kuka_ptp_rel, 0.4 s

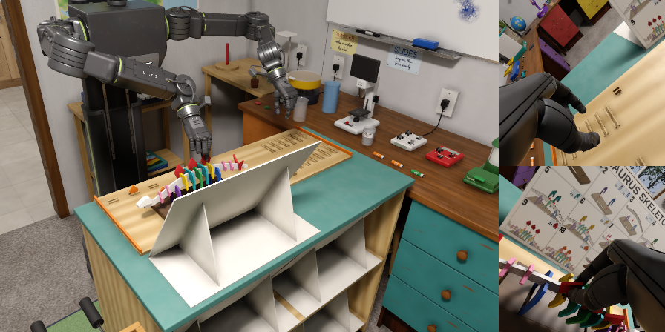R joints 97 16 -115 98 47 -70 107, 559 -4 144, 11 1 -99, 98 -14 11, 0, tips 13 30 105, 14 44 106, 5 37 56, -9 35 49, -18 34 45. L joints 81 75 -88 113 59 -57 47, 517 340 176, 0 0 -100, -100 0 0, 18, tips 12 -18 105, 13 -61 106, 5 -36 62, -8 -33 56, -18 -33 50. Torso joints 738. Base. Camera 1406 -574 721, -65 57 -51, 64 77 4

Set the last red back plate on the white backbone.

R: PTP_REL {A1 0.18, A2 0.23, A3 0.17, A4 0.29, A5 0.11, A6 -0.17, A7 -0.13}
L: PTP_REL {A1 0.01, A2 0.07, A3 0.01, A4 0.12, A5 -0.02, A6 -0.02, A7 0.04}
L: GRIP(18.0)
